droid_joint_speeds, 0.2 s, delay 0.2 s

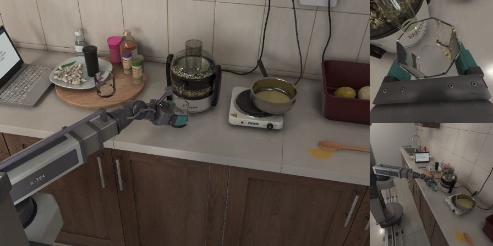R joints 32 50 50 -27 -30 -149, 583 -387 948, 61 -66 -45, -74 -68 0, 78. Torso joints 559. Base. Camera -596 -655 1892, 76 15 -63, 20 -98 0

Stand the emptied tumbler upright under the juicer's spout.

[0.00, 0.002, 0.002, 0.00, -0.02, 0.03, 0.28, 0.000, 0.000, 0.000, 0.00]
